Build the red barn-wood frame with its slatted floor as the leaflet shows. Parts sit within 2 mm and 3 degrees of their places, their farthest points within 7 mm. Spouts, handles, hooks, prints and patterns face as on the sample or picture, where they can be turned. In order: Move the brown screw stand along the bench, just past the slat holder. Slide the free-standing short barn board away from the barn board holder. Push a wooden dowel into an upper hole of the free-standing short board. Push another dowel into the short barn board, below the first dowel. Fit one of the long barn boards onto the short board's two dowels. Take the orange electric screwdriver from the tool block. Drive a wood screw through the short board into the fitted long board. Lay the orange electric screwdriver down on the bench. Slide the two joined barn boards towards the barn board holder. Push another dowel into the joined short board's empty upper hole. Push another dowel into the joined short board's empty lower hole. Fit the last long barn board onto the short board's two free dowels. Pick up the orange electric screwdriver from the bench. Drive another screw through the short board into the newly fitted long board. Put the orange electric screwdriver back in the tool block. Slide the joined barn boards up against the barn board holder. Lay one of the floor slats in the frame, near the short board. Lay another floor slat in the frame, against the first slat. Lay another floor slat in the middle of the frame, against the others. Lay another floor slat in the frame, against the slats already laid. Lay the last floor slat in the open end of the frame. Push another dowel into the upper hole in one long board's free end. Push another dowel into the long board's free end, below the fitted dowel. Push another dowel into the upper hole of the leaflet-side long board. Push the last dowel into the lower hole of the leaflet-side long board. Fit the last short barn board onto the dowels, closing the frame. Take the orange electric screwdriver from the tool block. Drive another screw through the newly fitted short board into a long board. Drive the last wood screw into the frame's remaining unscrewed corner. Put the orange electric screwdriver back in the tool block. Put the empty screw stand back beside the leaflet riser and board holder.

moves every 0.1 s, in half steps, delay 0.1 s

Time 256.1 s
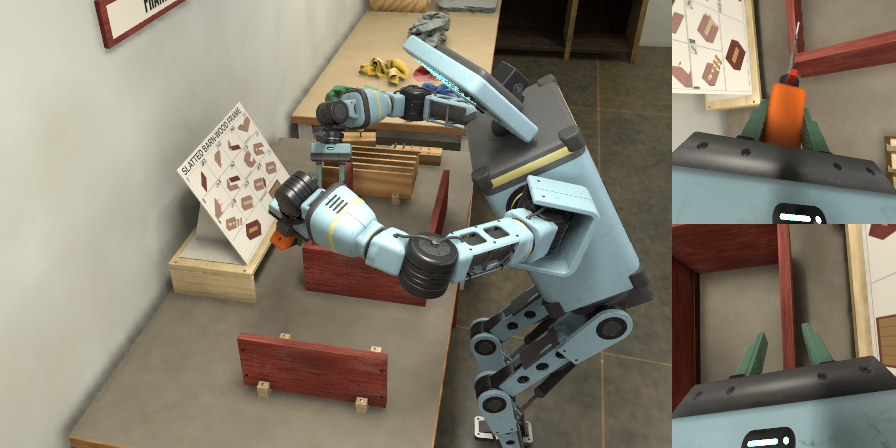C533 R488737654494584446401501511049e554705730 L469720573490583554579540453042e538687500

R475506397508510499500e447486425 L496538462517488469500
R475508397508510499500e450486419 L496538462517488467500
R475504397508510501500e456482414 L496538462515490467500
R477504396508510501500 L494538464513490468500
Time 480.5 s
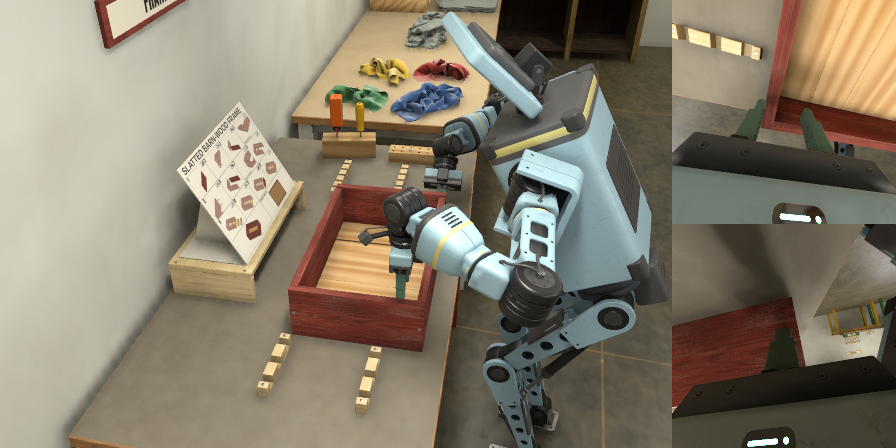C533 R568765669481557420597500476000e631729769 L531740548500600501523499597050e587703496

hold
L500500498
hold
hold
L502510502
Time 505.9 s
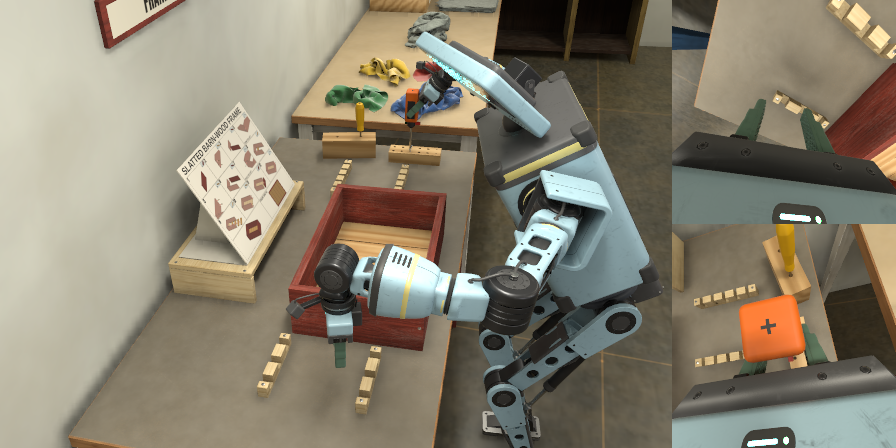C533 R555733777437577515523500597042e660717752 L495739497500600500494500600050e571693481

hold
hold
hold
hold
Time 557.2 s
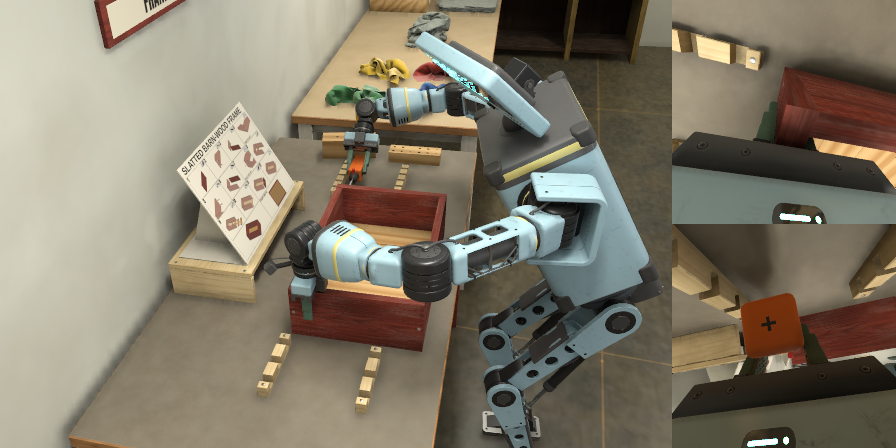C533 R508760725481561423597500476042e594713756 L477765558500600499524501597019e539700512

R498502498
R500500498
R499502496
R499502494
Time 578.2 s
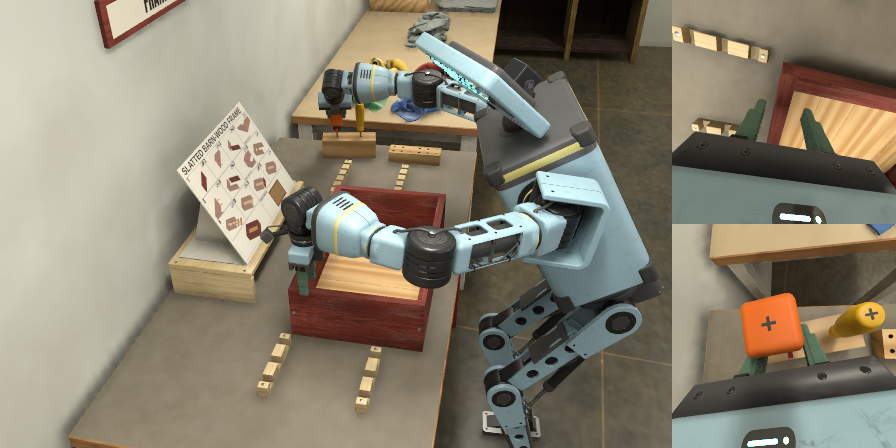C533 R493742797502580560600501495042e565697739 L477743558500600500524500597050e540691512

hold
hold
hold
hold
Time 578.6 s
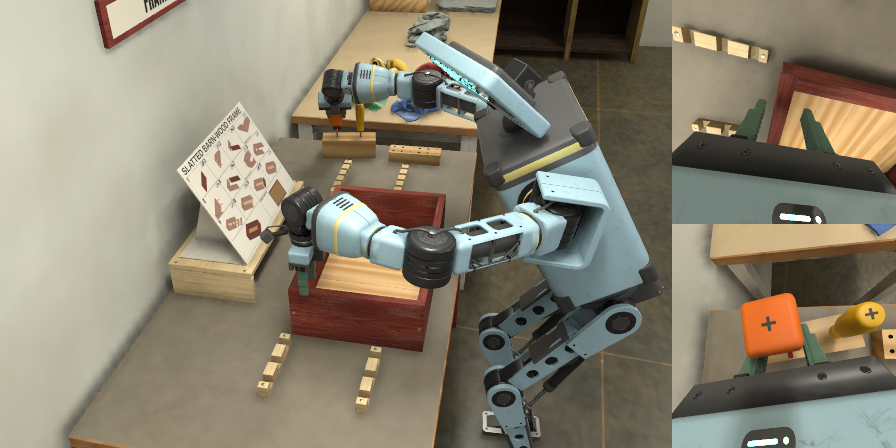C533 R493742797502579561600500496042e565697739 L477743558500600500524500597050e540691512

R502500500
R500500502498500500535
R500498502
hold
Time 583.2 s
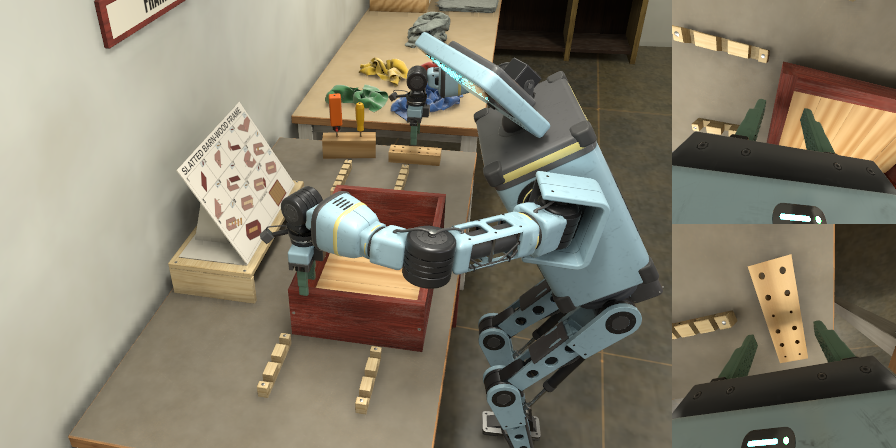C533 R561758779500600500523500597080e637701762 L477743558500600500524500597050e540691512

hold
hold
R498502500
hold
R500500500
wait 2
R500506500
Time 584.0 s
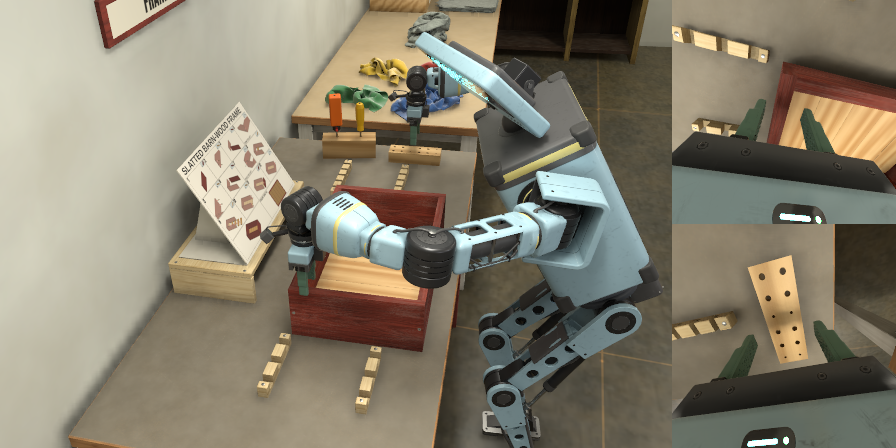C533 R561758779500600500523500597080e636701762 L477743558500600500524500597050e540691512

R500514500
R500526502e498508500 Le500500502
R500534502
R500536500
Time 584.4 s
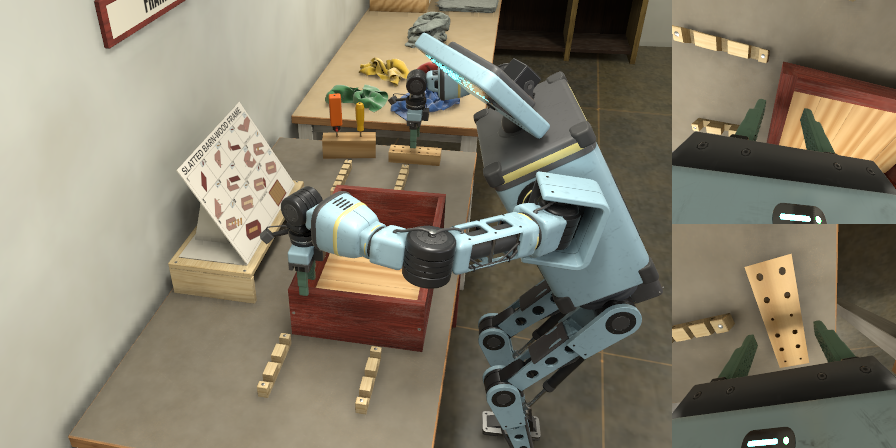C533 R561762779500600500523500597080e636702762 L477743558500600500524500597050e540691512

R502538498
R502538500
R500538500 L500500500
R500532500
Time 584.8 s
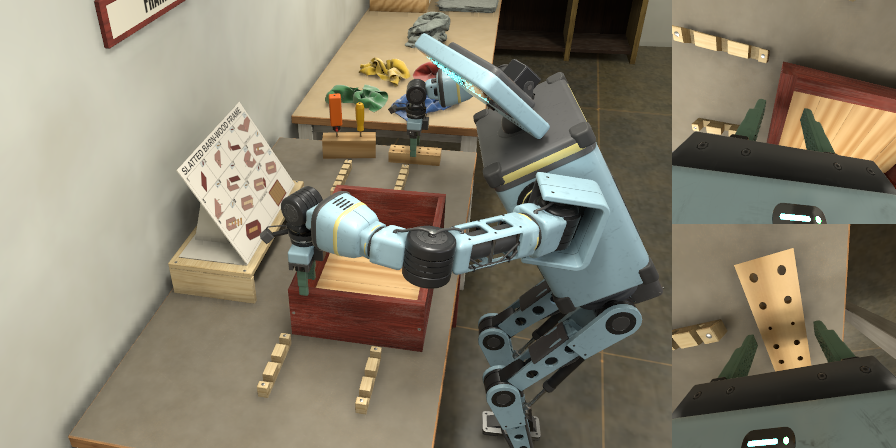C533 R561771779500600500523500597080e635702762 L477743558500600500524500597050e540691512

R500526500
R500518500
R500510498
R500504500
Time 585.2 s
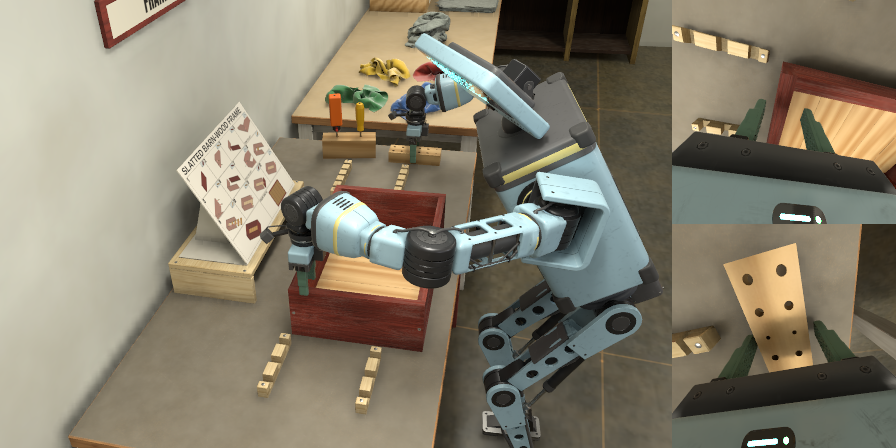C533 R561776779500600500523500597080e634703762 L477743558500600500524500597050e540691512

hold
hold
R500500500498500500460
R500500500500500500460
R500500500500500500460
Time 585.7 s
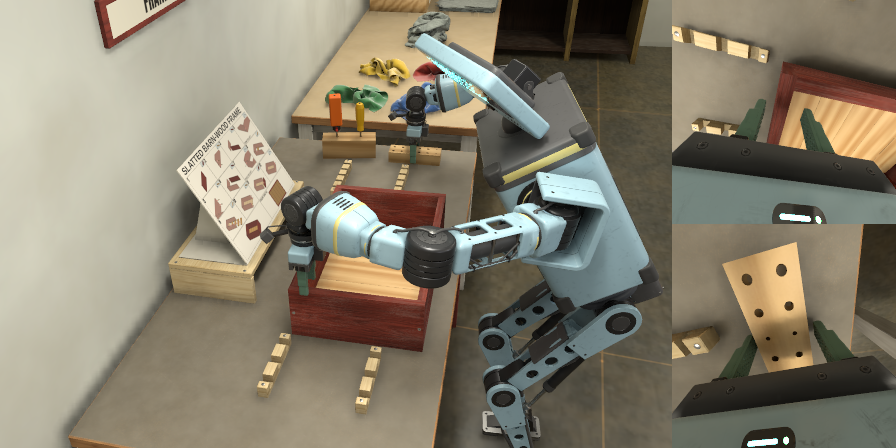C533 R561776779500600500523500597071e634703762 L477743558500600500524500597050e540691512

R500500500500500500460
R500500500500500500490
R500500500500500500490
R500500500500500500490
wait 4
R500494500 L510500498
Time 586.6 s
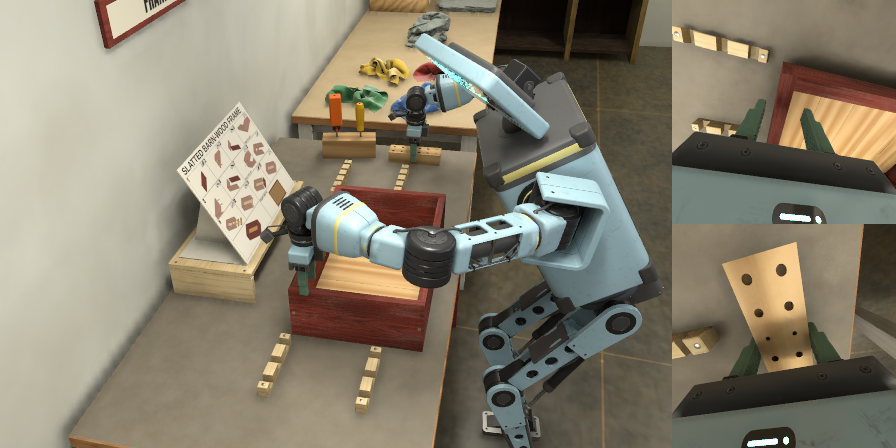C533 R561776779500600500523500597060e634703762 L477743558500600500524500597050e540691512

R500484500 L524498496
R498468498 L545496491
R497456494 L567494487e534492450
R494452479e504500497 L585494484e545490442
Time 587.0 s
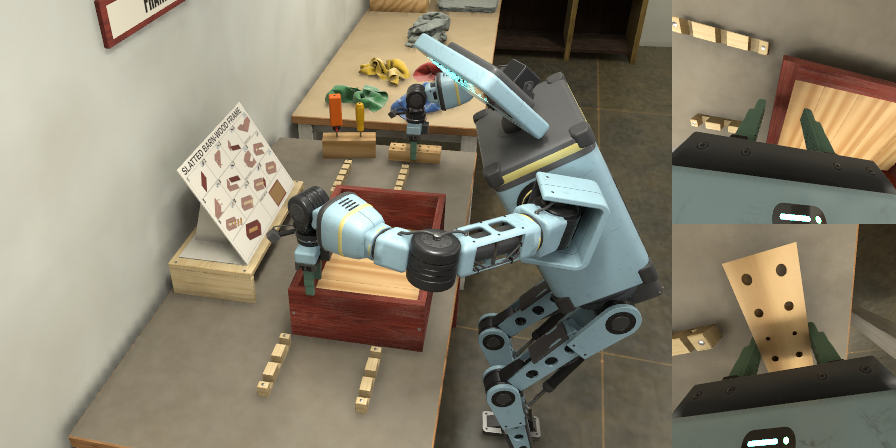C533 R561773779500600500523500597060e635702762 L483743557500600500524500597050e543691508

R487452458e500502498 L599494484
R481456432e492502499 L605494483
R474458415 L600492482
R470460406 L590496483
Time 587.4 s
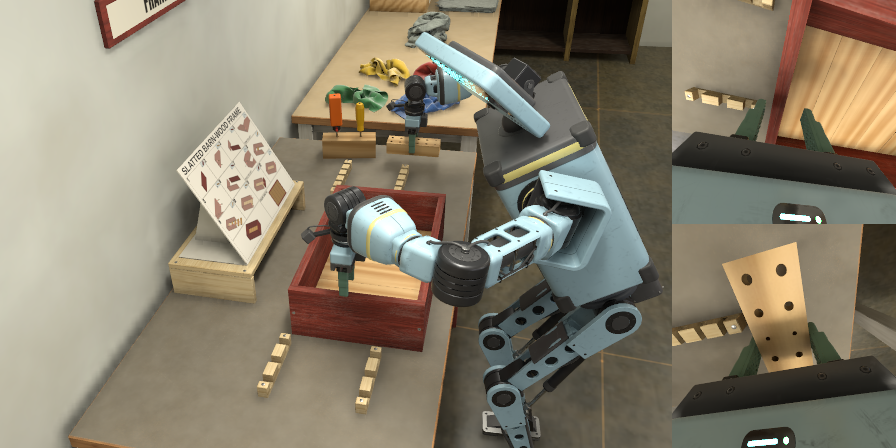C533 R558763770500600500523500597060e635702762 L503741554499600500524501597050e554689494

R470460404 L577496486
R470462402 L553496491
R470462402 L532498495
R468462404 L514500498
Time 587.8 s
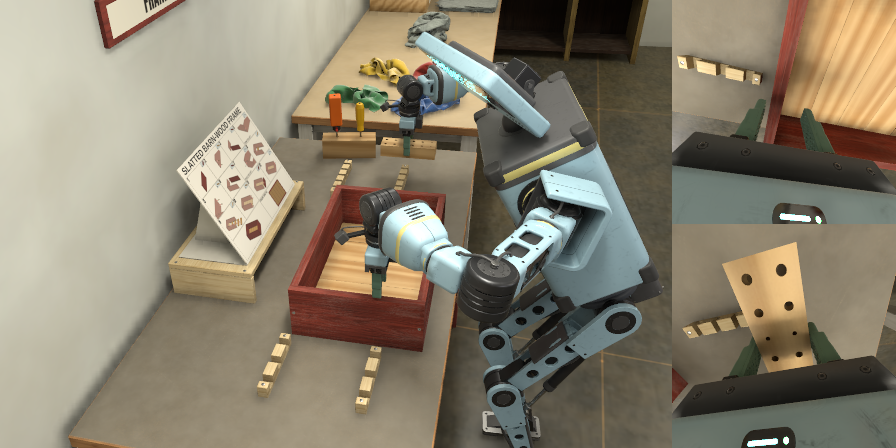C533 R552754749500600500523500597060e628700763 L520740550499600500524500597050e563690486

R470462404
R470462404e430478495
R470460402e425472488 Le500496502
R470460404e422470482
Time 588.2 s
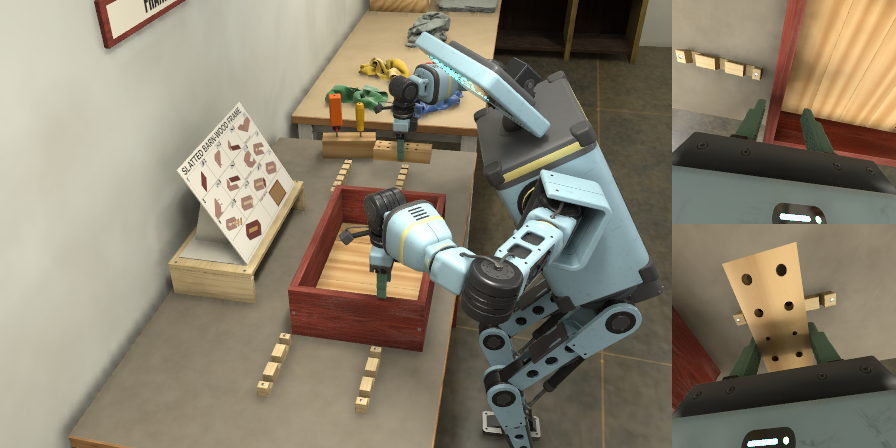C533 R545746728500600500523500597060e614697762 L521740550500600500524500597050e565690485

R472464405e422474478
R474466415e427474475
R478470427e437472474
R483478448
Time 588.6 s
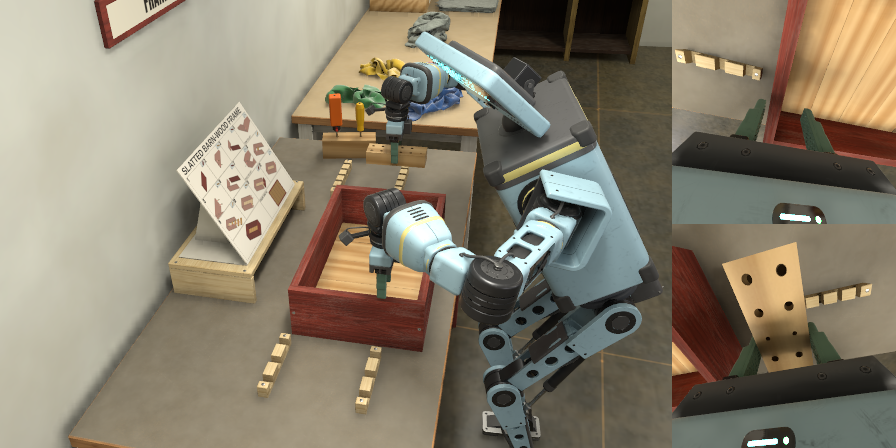C533 R538738707500600500523500597060e596691758 L521740550500600500524500597050e564691486

R489486469
R496492488
hold
R500498500
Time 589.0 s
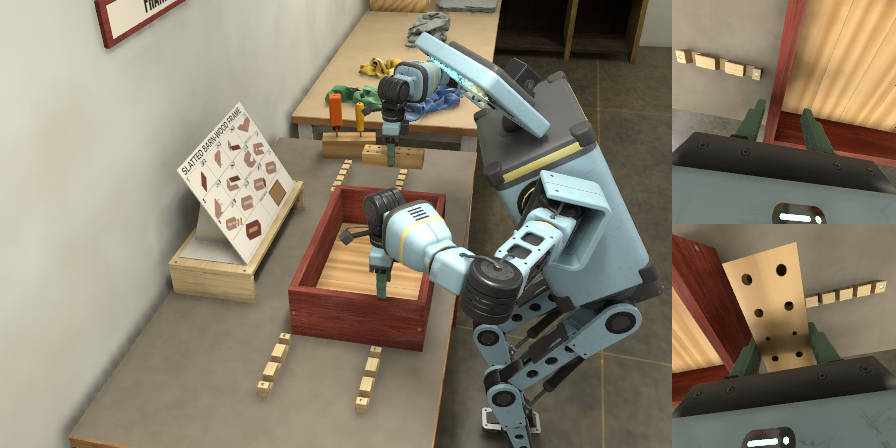C533 R536735699500600500523500597060e589688755 L521740550500600500524500597050e564691486

hold
B500501501
B502504506
B505510515
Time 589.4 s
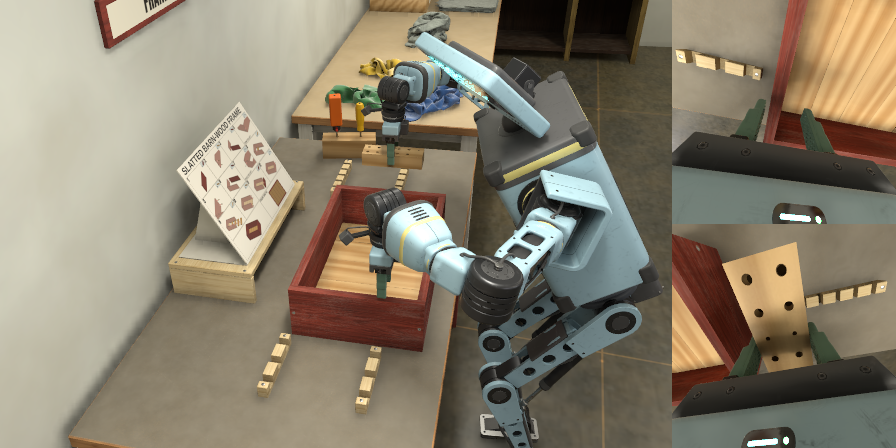C533 R535735699500600500522500597060e589688754 L521740549500600500524500597050e565691485

B507517526
B509524536
B512530543
B513533547
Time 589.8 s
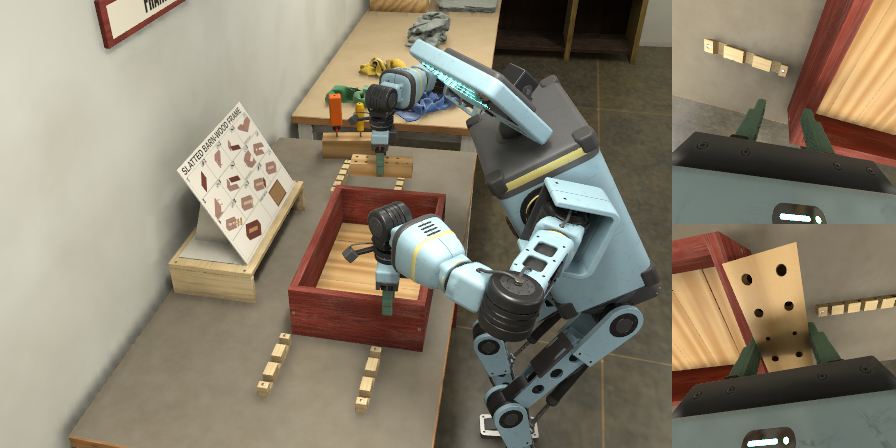C533 R524735682500600500514500599060e576688744 L524740532500600500515500599050e571691474

B513533548
B512532548
B511529544
B510525537
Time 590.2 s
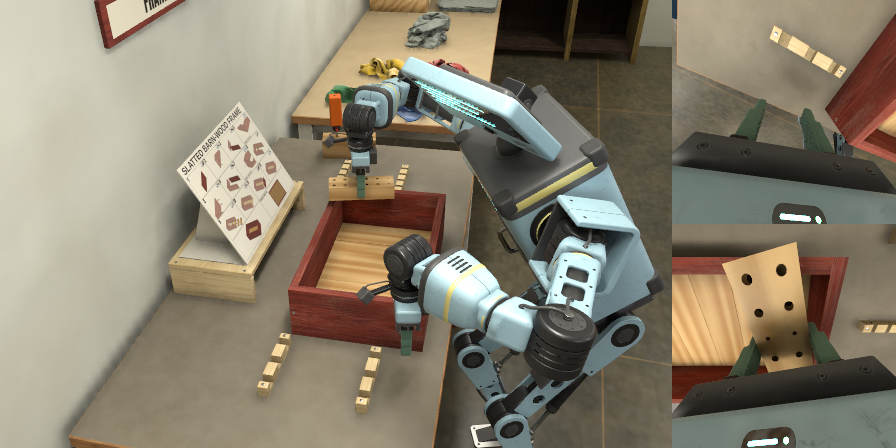C533 R509735650500600500499500600060e551688720 L530740502500600500500500600050e586691452

B508519529
B505512519
B502506509
L503498504 B503505508
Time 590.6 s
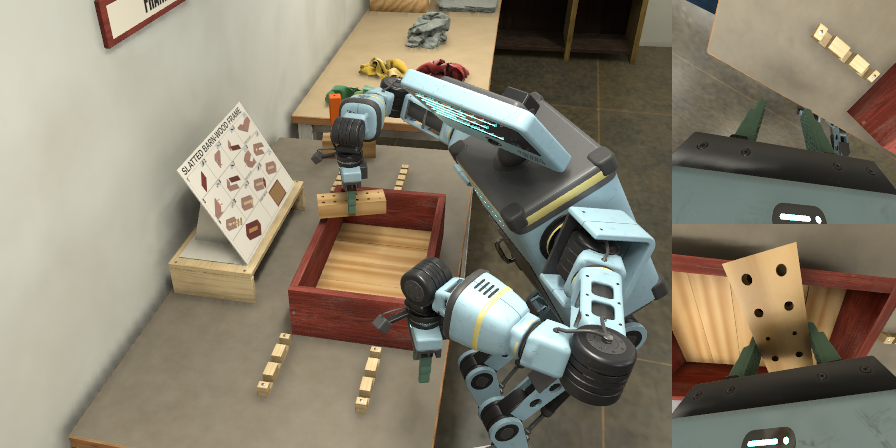C533 R503735633500600500491500600060e537688703 L536740486500600500493500600050e597691439

B509510518
B516518533
B521526546
B524530553
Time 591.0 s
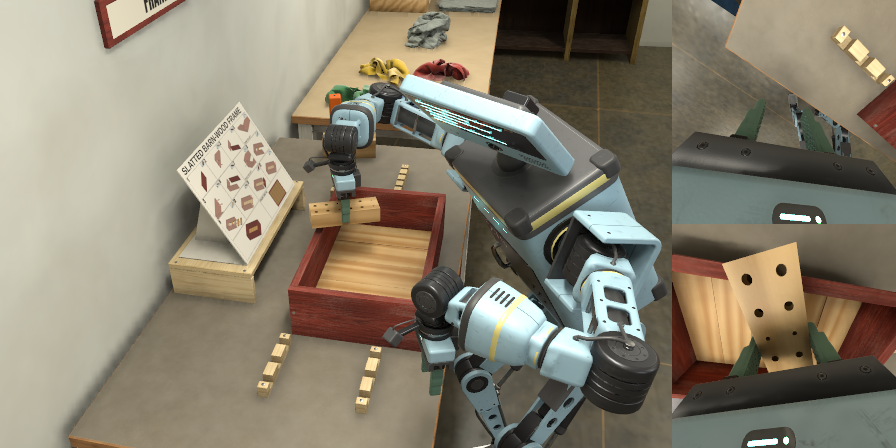C533 R496735618500600499484501599060e528688693 L540740475500600499485501599050e602691433

B526532556
R502498502 B525532556
B523529551
B519523541
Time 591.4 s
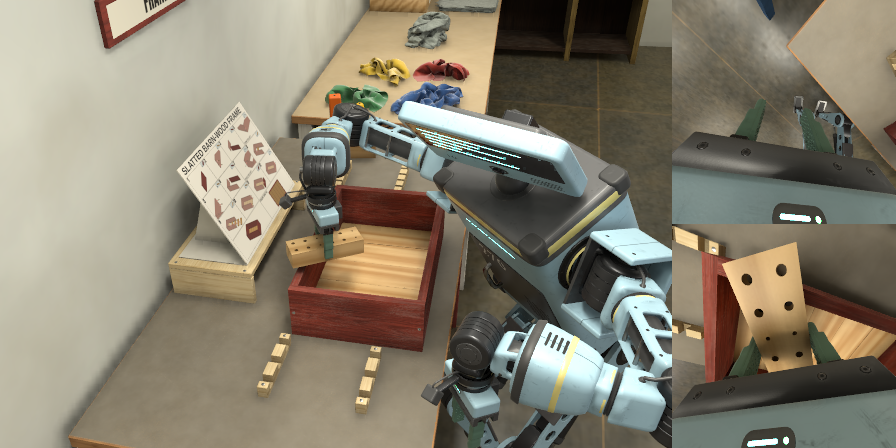C533 R485735579500600500467500595060e504688659 L552740445500600500469500595050e621691415

B513516530
B506508516
hold
hold
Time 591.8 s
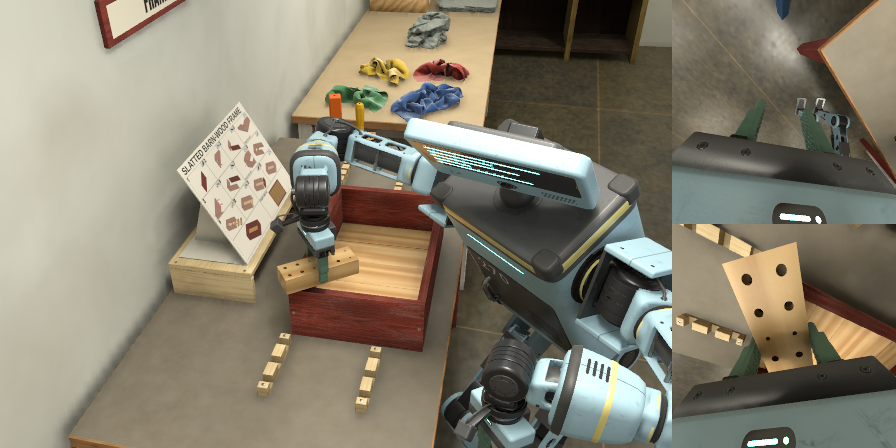C533 R483735561500600500460500592060e493688638 L560740432500600500462500592050e633691407

hold
hold
hold
hold
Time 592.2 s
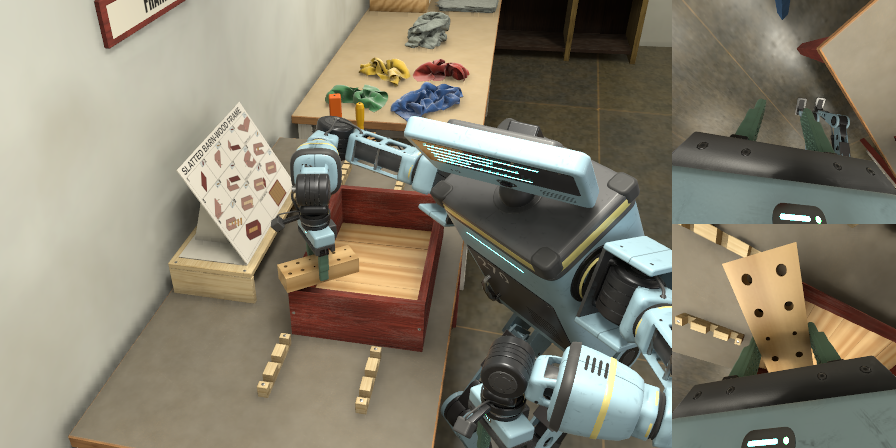C533 R483735562500600500460500592060e493688639 L560740433500600500462500592050e633691407

hold
R469498497500490500500
R436500492500480500500
R415502489500474500500
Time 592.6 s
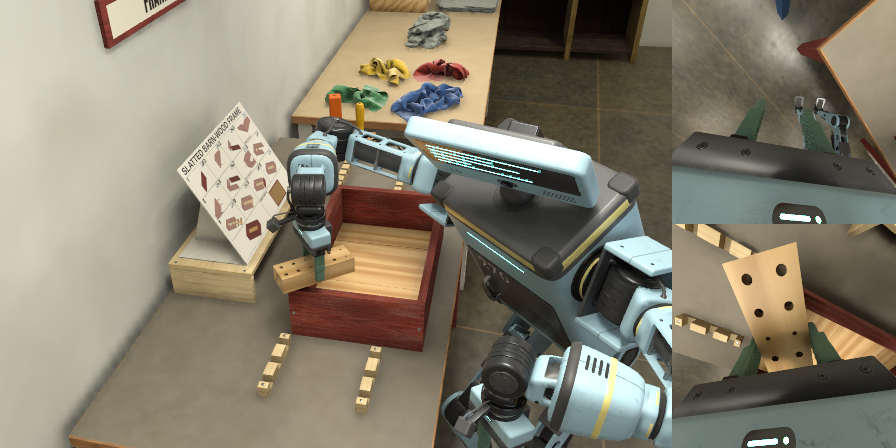C533 R478735562500600500456500590060e493688638 L560740433500600500462500592050e633691407

R405504489500472500500
R399506488500470502500e481500458
R399508488500468502500e483496456
R403516489500468502500
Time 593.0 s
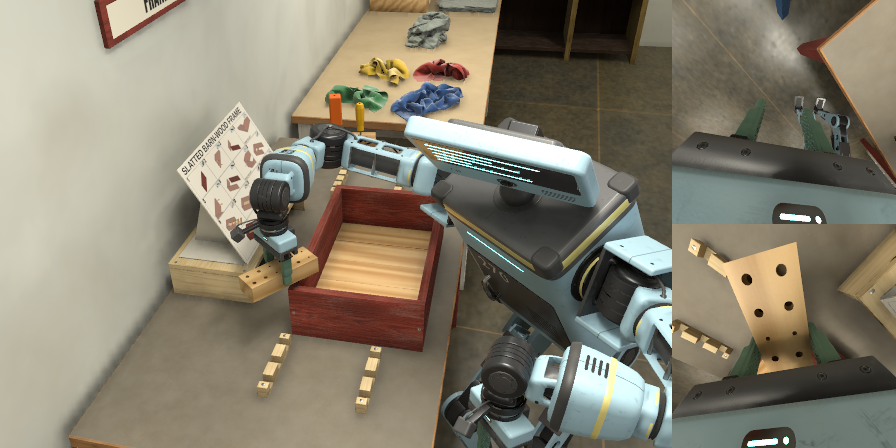C533 R457736559501600500437501578060e489689631 L560740433500600500462500592050e633690407

R407524489500468502500
R415536489500468502500
R421548490500468500500
R430560491500470500500
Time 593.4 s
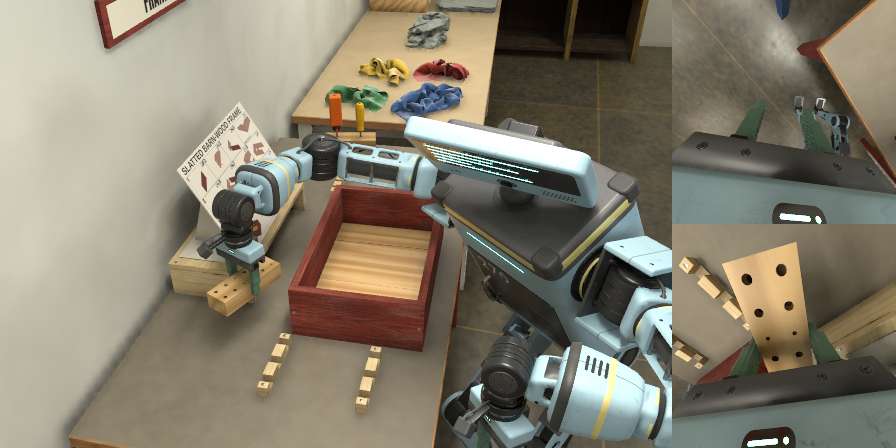C533 R438744557501600500420501560060e485691620 L560740433500600500462500592050e633691407

R436570492500470502500
R440578492500468502500e493534444
R442580493500468502500e494538436
R448576494500472502500e495540430
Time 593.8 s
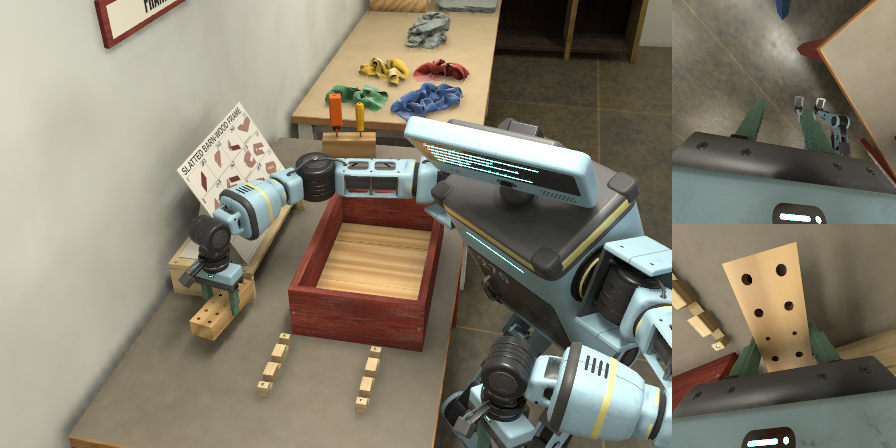C533 R425757556501600500410501543060e482698607 L560740433500600500462500592050e633691407

R457566495500478500500e502540427
R471550495500484500500e506532440
R483538497500490502500
R492524499
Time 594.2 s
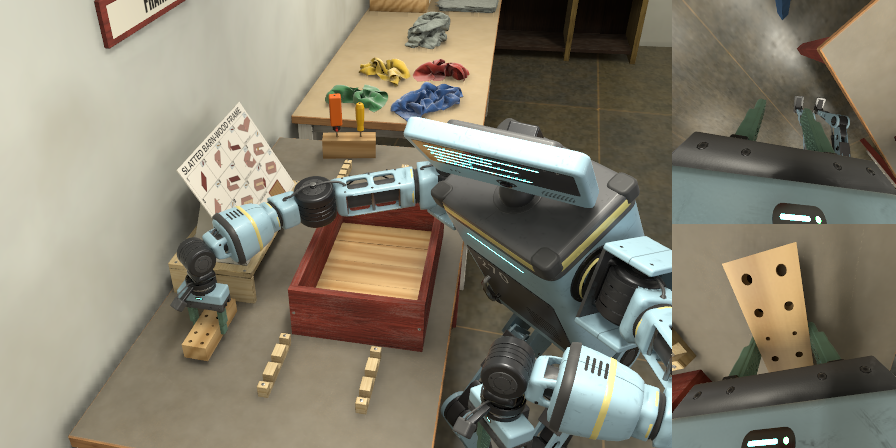C533 R416773555501600500403501526060e482707592 L560740433500600500462500592050e633691407

R498514498
R500508498
hold
R500506502
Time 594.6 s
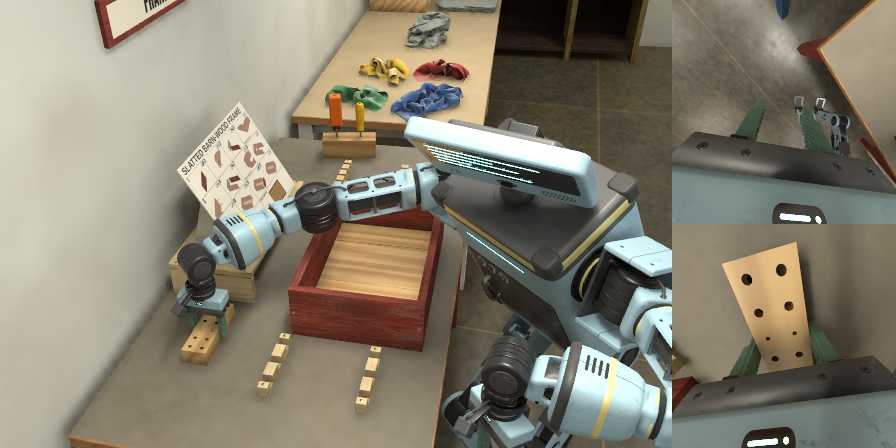C533 R415776555500600500403500525060e483709589 L560740433500600500462500592050e633691407

hold
hold
R500506502500500500519
hold
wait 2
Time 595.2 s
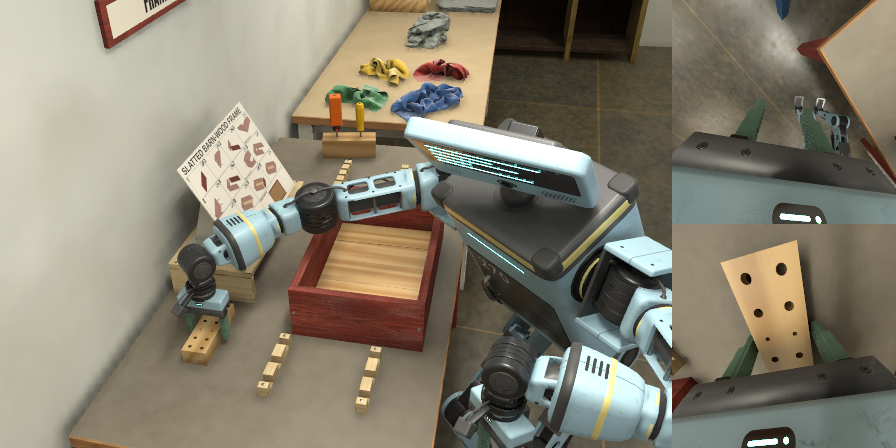C533 R415777555500600500403500525079e483709590 L560740433500600500462500592050e633691407

hold
hold
R500490500
R500472500
R502444500
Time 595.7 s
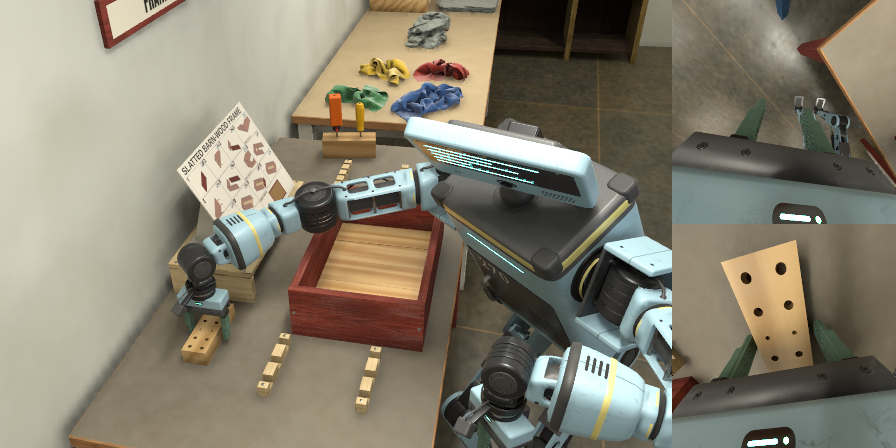C533 R415775555500600500403500525079e483709590 L560740433500600500462500592050e633691407

R508418501
R517402505
R528400510e498440553
R534408511
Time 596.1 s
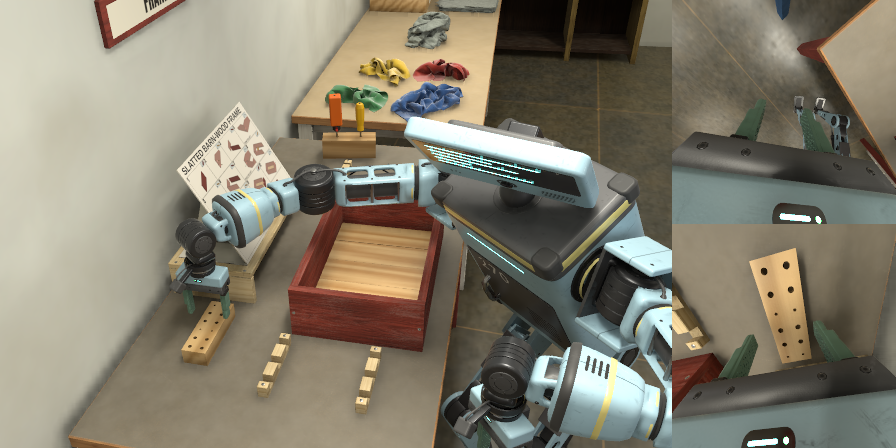C533 R418757556500600500403500525079e482701597 L560740433500600500462500592050e633691407

R534420509
R525438506
R517460505
R509480503
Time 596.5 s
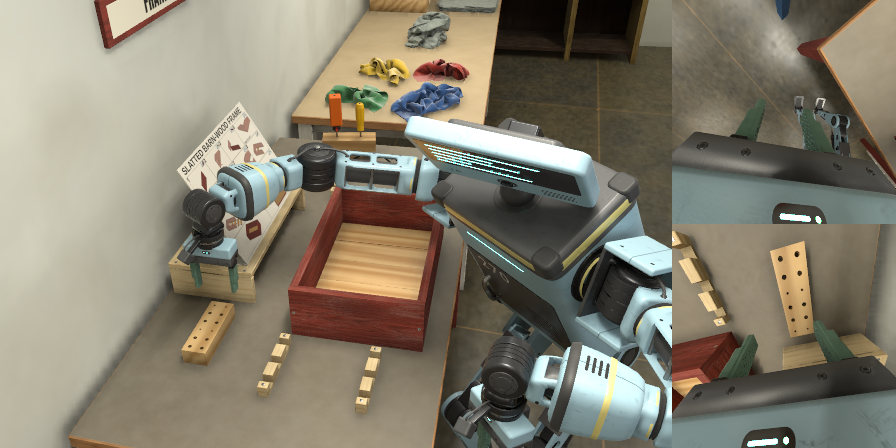C533 R424741557500600500403500525079e483691607 L560740433500600500462500592050e633691407

hold
hold
hold
hold
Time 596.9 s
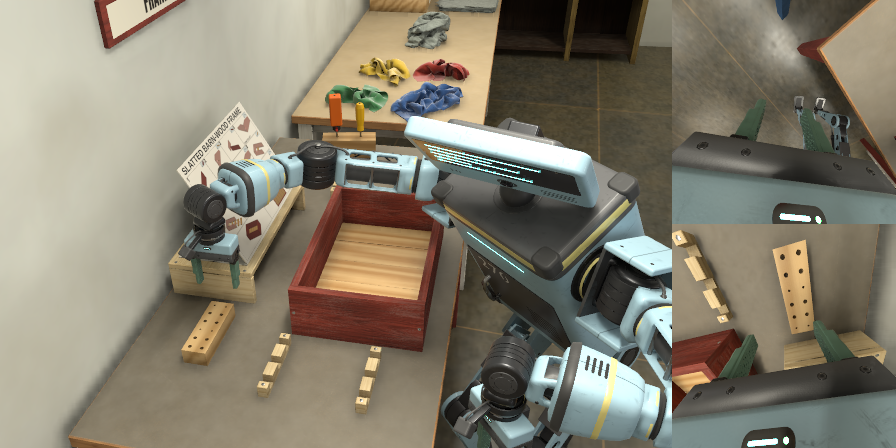C533 R425739558500600500403500524079e483690608 L560740433500600500462500592050e633691407

hold
hold
hold
hold
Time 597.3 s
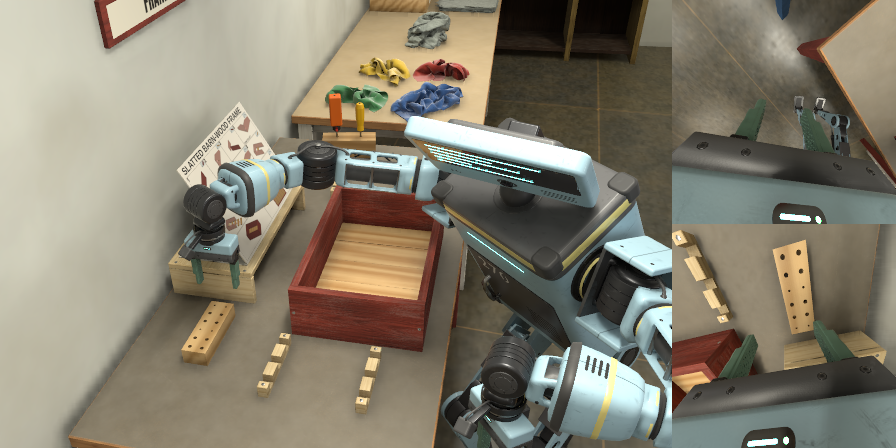C533 R425739558500600500403500524079e483690608 L560740433500600500462500592050e633691407

hold
hold
hold
hold
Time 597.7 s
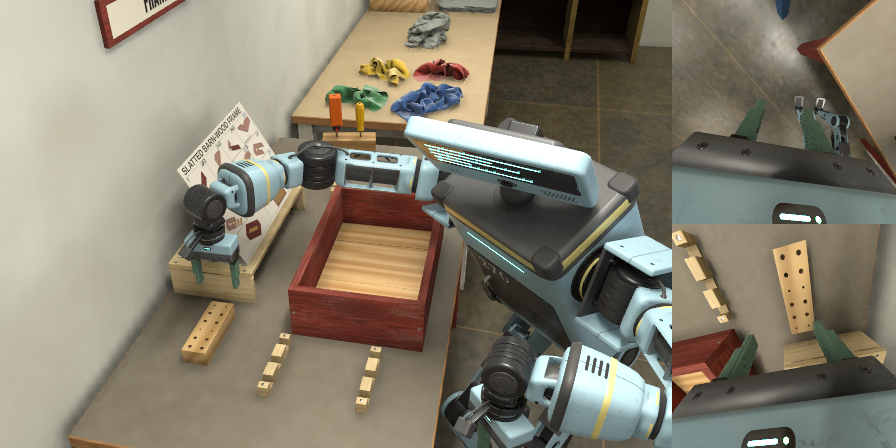C533 R425739558500600500403500524079e483690608 L560740433500600500462500592050e633691407

done
